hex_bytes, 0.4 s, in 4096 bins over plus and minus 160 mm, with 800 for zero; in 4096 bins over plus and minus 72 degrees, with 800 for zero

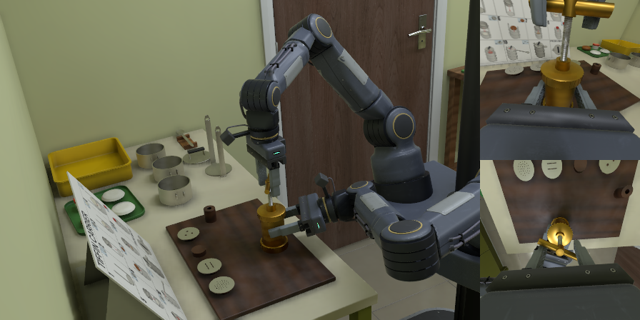R 6 603 1108, 0 100 0, -41 0 91, 55. L 8 713 1108, -97 24 3, 3 0 100, 57. Base. Camera 786, -4 43 90, 99 10 0

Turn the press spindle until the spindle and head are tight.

7FD7FF80580B807B96815800800800800800800973800800800
